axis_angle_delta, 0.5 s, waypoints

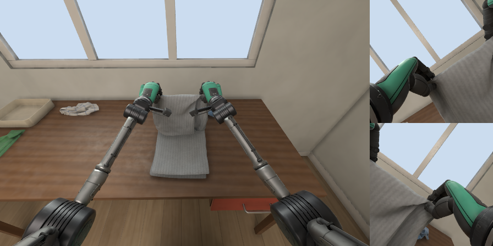R 700 -83 1102, 73 13 -68, 66 12 74, 2, tips 19 32 123, 22 50 126, 2 48 126, -12 48 122, -28 49 109. L 697 118 1103, 73 -11 -67, -66 11 -74, 3, tips 12 -31 124, 21 -48 125, 2 -49 126, -13 -48 122, -28 -49 110. Base. Head 0 42. Camera 87 0 1482, 74 0 -67, 0 -100 0

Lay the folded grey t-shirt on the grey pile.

right position: -14.6 -0.2 -13.9; rotation: -0.21 0.98 0.03 5.9; gripper: 0.0; thumb: 0.0 2.7 -1.1; index: -0.3 -1.9 -0.9; middle: 0.3 -1.0 -0.6; ring: 0.0 0.0 0.0; little: 0.0 0.0 0.0
left position: -14.7 -0.3 -13.9; rotation: 0.18 0.98 0.00 6.1; gripper: 0.0; thumb: 0.6 -2.8 -1.1; index: -0.2 1.6 -0.8; middle: 0.3 0.9 -0.5; ring: 0.0 0.1 -0.1; little: 0.0 -0.1 0.0
base: 0.0 0.0 0.0
